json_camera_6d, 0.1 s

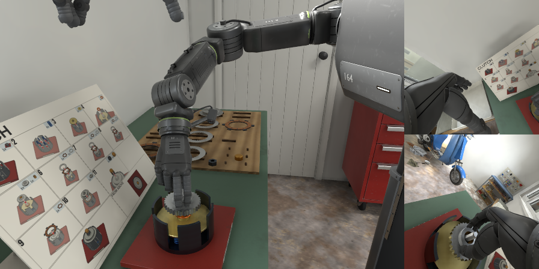R -37 118 522, 1 93 37, 5 37 -93, 32, tips 12 14 104, 20 58 105, 5 59 104, -8 36 47, -18 35 43. L -76 -122 273, 3 92 38, 100 -5 4, 81, tips 13 10 103, 18 -89 104, 3 -90 105, -11 -90 102, -24 -88 86. Base. Camera 410, -3 -92 -38
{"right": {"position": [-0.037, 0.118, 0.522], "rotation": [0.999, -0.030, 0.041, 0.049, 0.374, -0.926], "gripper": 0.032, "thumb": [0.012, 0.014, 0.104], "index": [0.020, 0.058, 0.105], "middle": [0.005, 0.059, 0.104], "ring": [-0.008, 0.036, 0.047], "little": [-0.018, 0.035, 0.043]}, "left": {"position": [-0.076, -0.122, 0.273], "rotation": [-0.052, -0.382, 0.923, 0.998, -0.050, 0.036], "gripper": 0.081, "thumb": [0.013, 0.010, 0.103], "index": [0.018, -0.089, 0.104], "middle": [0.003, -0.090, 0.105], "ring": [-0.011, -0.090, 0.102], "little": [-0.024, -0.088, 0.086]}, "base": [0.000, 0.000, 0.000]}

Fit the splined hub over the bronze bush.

{"right": {"position": [-0.036, 0.128, 0.527], "rotation": [0.999, -0.033, 0.040, 0.050, 0.376, -0.925], "gripper": 0.017, "thumb": [0.014, 0.033, 0.100], "index": [0.019, 0.051, 0.103], "middle": [0.005, 0.051, 0.101], "ring": [-0.008, 0.035, 0.047], "little": [-0.018, 0.034, 0.043]}, "left": {"position": [-0.077, -0.122, 0.273], "rotation": [-0.052, -0.381, 0.923, 0.998, -0.051, 0.036], "gripper": 0.081, "thumb": [0.013, 0.010, 0.103], "index": [0.018, -0.089, 0.104], "middle": [0.003, -0.090, 0.105], "ring": [-0.011, -0.090, 0.102], "little": [-0.024, -0.088, 0.086]}, "base": [0.000, 0.000, 0.000]}
